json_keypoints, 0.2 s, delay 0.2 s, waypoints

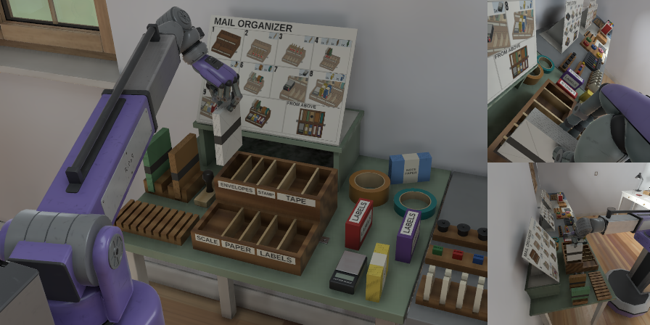R 725 42 1082, 1 1 -100, 0 -100 -1, 15, tips 15 32 122, 23 62 123, 7 62 122, -8 29 64, -17 31 57. Base. Camera -531 -626 1822, 75 38 -54, 41 -91 -7
{"arm": {"points": [724.5, 41.0, 1201.7, 725.2, 59.2, 1081.8, 725.3, 24.1, 1081.6], "thumb": [15.3, 32.2, 121.6], "index": [23.1, 62.4, 122.7], "middle": [7.1, 62.1, 122.4], "ring": [-7.6, 28.9, 64.2], "little": [-16.9, 31.0, 56.7]}, "base": [0.0, 0.0, 0.000]}

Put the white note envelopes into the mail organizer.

{"arm": {"points": [723.2, 31.3, 1177.4, 723.8, 41.6, 1057.4, 723.8, 21.2, 1057.4], "thumb": [17.1, 48.9, 115.5], "index": [21.9, 53.6, 120.6], "middle": [6.1, 51.7, 117.8], "ring": [-7.8, 29.2, 62.8], "little": [-16.3, 31.1, 57.5]}, "base": [0.7, 0.4, -0.001]}
